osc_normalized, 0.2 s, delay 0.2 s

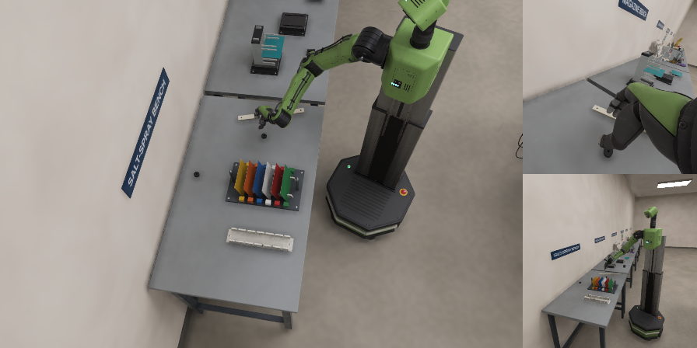R 307 -553 158, 23 -34 -91, -74 -67 7, 46, tips 15 17 124, 21 78 125, 4 78 125, -12 78 122. Base. Camera 1213 166 1881, -35 -29 -89, -52 85 -8

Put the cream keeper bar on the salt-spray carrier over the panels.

[-0.021, 0.002, 0.005, -0.002, -0.011, 0.002, 0.04, 0.000, 0.000, 0.000, 0.000, 0.000, 0.000, 0.000, 0.000, 0.000, 0.000, 0.000, 0.000, -0.084, 0.001, -0.023]
